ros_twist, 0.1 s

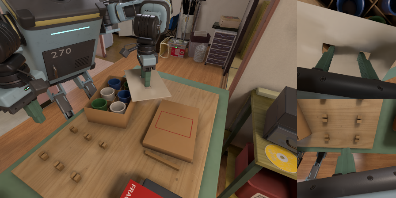R 470 -280 163, 1 0 -100, 50 -87 0, 0. L 522 100 139, 0 1 -100, -83 56 0, 53. Base. Camera 873 -297 477, -49 59 -64, 75 66 4

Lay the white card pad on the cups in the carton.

right_twist: {linear: {x: 0.000, y: 0.000, z: 0.000}, angular: {x: 0.00, y: 0.00, z: 0.00}}
right_gripper: {position: 0.000}
left_twist: {linear: {x: -0.119, y: -0.159, z: 0.006}, angular: {x: -0.06, y: 0.02, z: -0.72}}
left_gripper: {position: 0.051}
cmd_vel: {linear: {x: 0.000, y: 0.000}, angular: {z: 0.00}}
